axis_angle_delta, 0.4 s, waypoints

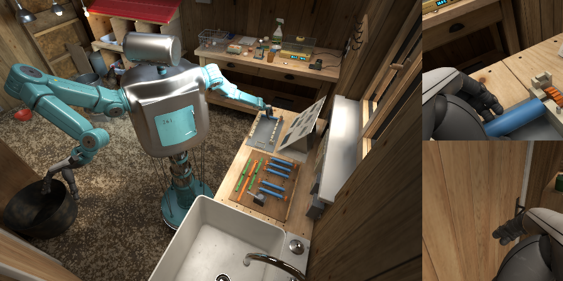R 352 -489 507, 50 -41 -76, -63 -78 0, 96, tips 15 -12 123, 21 106 124, 4 106 125. L -53 785 30, 32 24 -92, 60 -80 0, 29, tips 14 -25 124, 24 -69 126, 6 -68 125. Base. Camera 919 -200 1139, -62 30 -72, 46 89 -2

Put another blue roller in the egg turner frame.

left position: 0.0 0.0 0.5; rotation: -0.93 0.37 0.02 0.3; gripper: 3.0; thumb: 0.0 0.1 0.0; index: 0.0 -0.1 0.0; middle: 0.0 -0.2 0.0
